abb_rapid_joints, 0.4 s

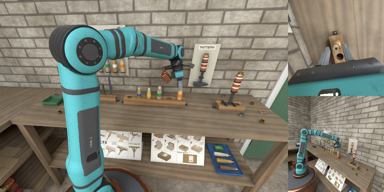R joints 60 5 100 -13 68 -122, 362 -602 136, -10 -22 -97, -92 40 0, 40. Camera -296 -140 507, 83 -26 -49, -31 -95 -1
MoveAbsJ [59.6,4.9,99.6,-12.5,67.6,-122.0], vmax, fine, tool0;
g_MoveTo 39.7;

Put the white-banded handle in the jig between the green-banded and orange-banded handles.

MoveAbsJ [58.5,3.4,98.4,-12.6,69.8,-121.8], vmax, fine, tool0;
